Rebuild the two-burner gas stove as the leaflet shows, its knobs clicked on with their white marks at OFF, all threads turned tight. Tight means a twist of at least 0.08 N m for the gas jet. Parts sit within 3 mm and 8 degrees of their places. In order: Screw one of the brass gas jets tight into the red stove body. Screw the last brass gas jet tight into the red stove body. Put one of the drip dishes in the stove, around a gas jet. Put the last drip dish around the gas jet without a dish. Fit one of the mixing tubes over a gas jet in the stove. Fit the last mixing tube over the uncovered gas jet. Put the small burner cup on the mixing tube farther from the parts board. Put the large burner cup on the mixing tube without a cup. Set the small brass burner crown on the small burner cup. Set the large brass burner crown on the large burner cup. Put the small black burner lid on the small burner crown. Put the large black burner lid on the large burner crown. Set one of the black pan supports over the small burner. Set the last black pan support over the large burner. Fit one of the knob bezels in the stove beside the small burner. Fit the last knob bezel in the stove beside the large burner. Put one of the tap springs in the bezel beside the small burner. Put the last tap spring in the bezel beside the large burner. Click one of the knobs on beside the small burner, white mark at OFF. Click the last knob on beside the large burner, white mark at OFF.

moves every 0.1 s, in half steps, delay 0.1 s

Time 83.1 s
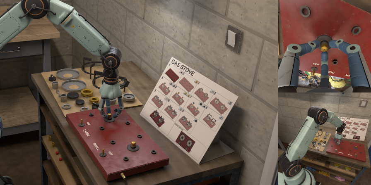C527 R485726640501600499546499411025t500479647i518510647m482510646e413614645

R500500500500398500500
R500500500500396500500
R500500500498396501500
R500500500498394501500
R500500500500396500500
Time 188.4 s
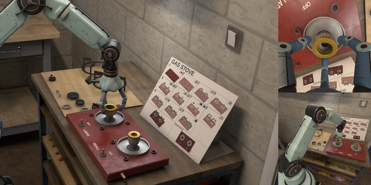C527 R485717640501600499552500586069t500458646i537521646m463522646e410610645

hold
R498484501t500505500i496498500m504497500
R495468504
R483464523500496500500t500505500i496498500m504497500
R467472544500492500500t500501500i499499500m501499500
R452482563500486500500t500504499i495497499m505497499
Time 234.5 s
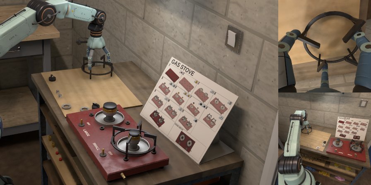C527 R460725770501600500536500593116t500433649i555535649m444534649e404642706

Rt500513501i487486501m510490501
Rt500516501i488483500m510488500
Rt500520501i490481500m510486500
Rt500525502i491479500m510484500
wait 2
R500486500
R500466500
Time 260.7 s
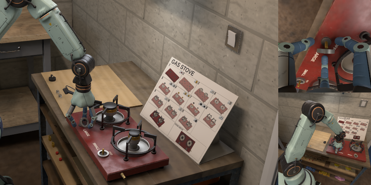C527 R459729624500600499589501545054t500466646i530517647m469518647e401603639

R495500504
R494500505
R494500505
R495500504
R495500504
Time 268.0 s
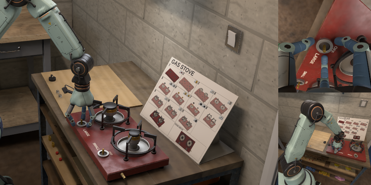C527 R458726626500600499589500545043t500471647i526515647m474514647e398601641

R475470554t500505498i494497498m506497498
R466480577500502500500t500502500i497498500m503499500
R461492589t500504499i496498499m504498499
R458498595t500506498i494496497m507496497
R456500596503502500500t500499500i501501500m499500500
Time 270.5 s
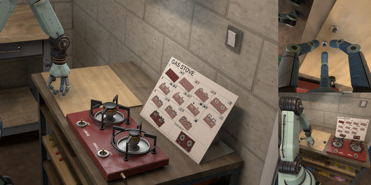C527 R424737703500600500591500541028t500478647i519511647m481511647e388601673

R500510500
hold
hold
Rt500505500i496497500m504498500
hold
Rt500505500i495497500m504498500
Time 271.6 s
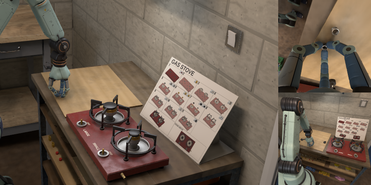C527 R424738703500600500591500541012t500487647i512506648m487507648e389601674

Rt500506496i491495494m509495494
Rt500509495i488493492m512493493
Rm511494494
Rt500508496i489495494
hold
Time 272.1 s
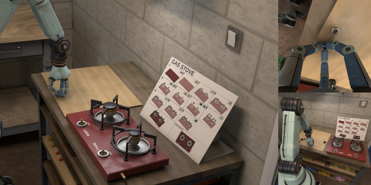C527 R424738703500600500591500541009t500488646i511505646m488507646e389602674

hold
R500482500
R502460496
R508438482
R515428466
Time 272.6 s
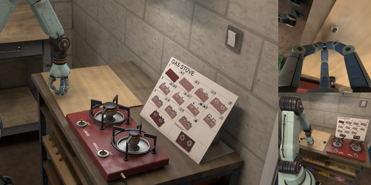C527 R424733702500600500591500541009t500488646i511505646m488507646e384597669

R527434445
R535450430
R541464416i489496494m510493494
R543476409
R545486405
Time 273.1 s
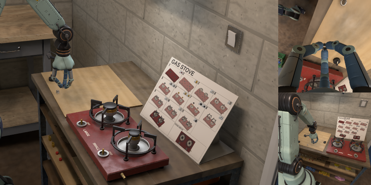C527 R432718684500600501591500541009t500488646i510506646m488507646e378592657

R545492405
R546496404
R546500407
R546502404
R545502405
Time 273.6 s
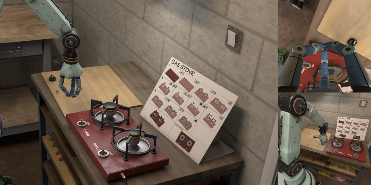C527 R445716658500600501591500541009t500488646i510506646m488506646e383593651

R548502403
R546502404
R546502404
R546502404
R546502404
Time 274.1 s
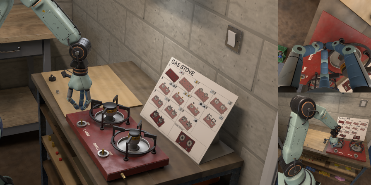C527 R457716631500600501591500541009t500488646i510506646m488506646e393598642

R546502404
R545502405
R543502407
R545502405497500497500
R546502404
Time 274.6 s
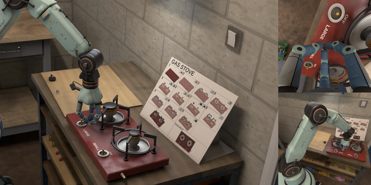C527 R469716605500600500591500541009t500488646i510506646m488506646e404606630

R545502405
R543504407
R538508419
R530510437i490495495m512494493
R520512462
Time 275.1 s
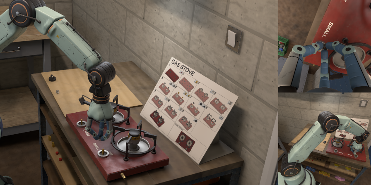C527 R481718580500600500591500541009t500488646i510506646m488506646e412618617

R510514481
R503510495
hold
hold
hold
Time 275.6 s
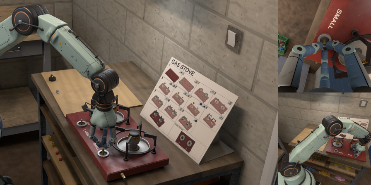C527 R482720576501600499591500541009t500488646i511506646m488507646e414620616

R500512500
R500524500
R500528500
R500526500
R500522500i489496494m510493494
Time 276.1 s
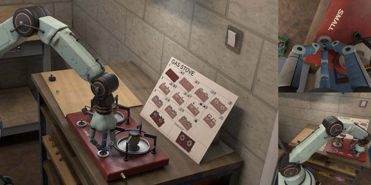C527 R482725576501600499591500541009t500488646i511506646m488507646e415622615

R500516500
hold
hold
Rt500504498i495497497m506497497
Rt500499500i500499500m501500500
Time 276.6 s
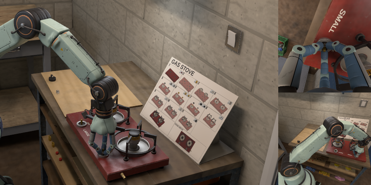C527 R482727576501600499591500541009t500488646i510506646m488507646e416623615

Rt500498500i502501500m498501500
Rt500496500i503502500m497502500
Rt500492501i507504500m494503500
Rt500491501i508505500m493504500
Rt500491501i509505501m493504501
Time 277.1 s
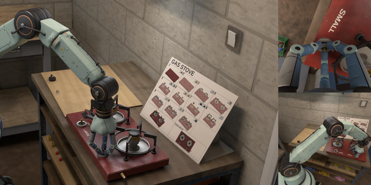C527 R482727576501600499591500541018t500483646i514508646m484509646e416623615

Rt500493501i506504501m495503501
Rt500498501i505503501m496503501
Rt500502500i500500501
Rt500503500i498499500
Ri497498500
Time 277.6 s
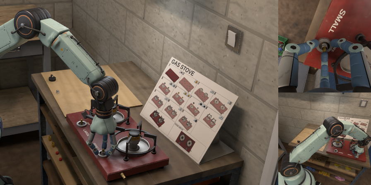C527 R482727576501600499591500541031t500477647i521512647m480511646e416623615

Rt500502499i498498499m500500501
R500494500t500505498i494496497m505497498
R498478501t500507497i491495496m508495497
R492464515t500498501i501501501m500500501
R480460541
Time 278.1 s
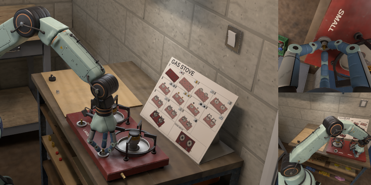C527 R482723578501600499591500541017t500483645i514508644m485509644e414620616

R468466567500498500500
R462476584500496500500
R457484593500496500500
R455490595501494502500
R455494595501492502500
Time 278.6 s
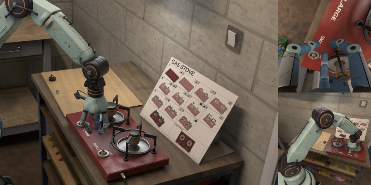C527 R471717600501600499590499544027t500479647i518511647m481511647e404606630

R456496596501490502500
R455498595501490502500
R455500595501490502500
R457500593501490502500
R455500595501490502500
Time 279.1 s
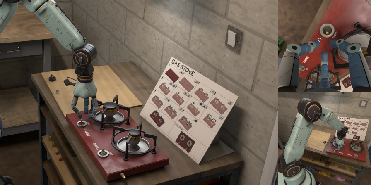C527 R459716627501600499585500552027t500479647i518511647m481511647e393598642

R457500593501490502500
R455500595501488502500
R455498595501488502500
R457498593501490502500
R455500595501490502500
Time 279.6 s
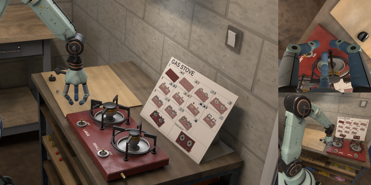C527 R447716653501600498580500561027t500479647i518511647m481511647e384593651

R455500595503490500500
R456500596503488500500
R456500596503488503500
R455500595503490503500
R457502593501490502500
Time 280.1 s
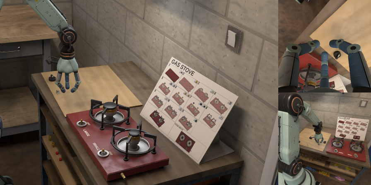C527 R434716679501600499573500568027t500479647i518511647m481511647e378592657

R458508595501490502500
R458514595503490500500
R459520594503492500500
R460530588501494502500
R465544576501496502500
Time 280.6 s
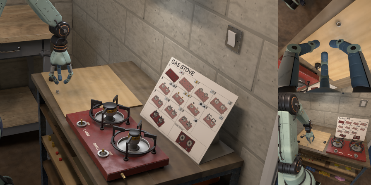C527 R423721705501600499567500574027t500479647i518511647m481511647e379594667

R476558555503496500500
R486556533
R495544515
R500528503
R502512499
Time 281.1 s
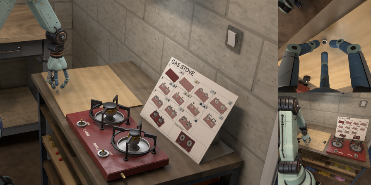C527 R419733713501600500566500575027t500479647i518511647m481511647e384600676

hold
R500500500
hold
R500506500
R500516500
R500520500
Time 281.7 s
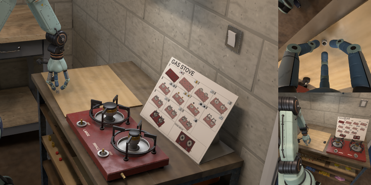C527 R419735713501600500566499575027t500479647i518511647m481511647e386601677

R500520500
R500516500
hold
hold
hold
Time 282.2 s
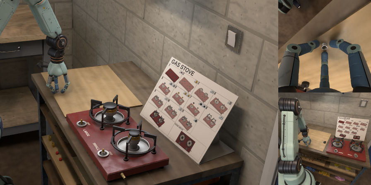C527 R419739713501600500566499575027t500479647i518511647m481511647e387603678

Rt500505500i496498500m505497500
hold
Rt500505500i495497500m505497500
Rt500505500i495497500m505497500
Rt500505500i495497500m505497500
Rt500505500i495497500m505497500
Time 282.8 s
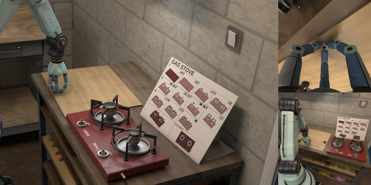C527 R419739713501600500566499575012t500486647i512507647m488507647e387603678

Rt500502499i497498498m503498498
Rt500505497i493496496m507496496
Rt500508495i490494493m511494493
Rt500509495i489494493m511493493
Ri490494494
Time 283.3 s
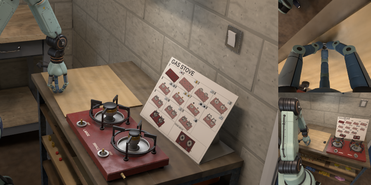C527 R419739713501600500566499575009t500487646i511506646m489506646e387603678

hold
hold
R502480499
R502458496
R507440483
R515432468
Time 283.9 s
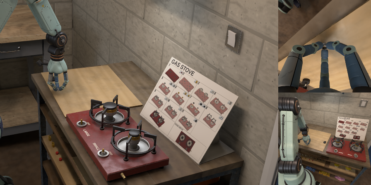C527 R419732712501600500566499575009t500487646i511506646m490506646e383598674

R525434444
R532448424
R540462412
R542476408
R544486404
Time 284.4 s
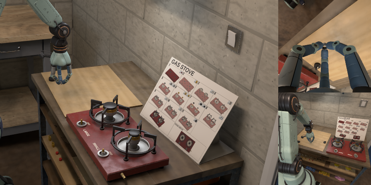C527 R428718693501600501566499575009t500487646i511506646m490506646e377592660

R544494404
R545498402
R545500400
R545502400
R545502402i491493495m509493494
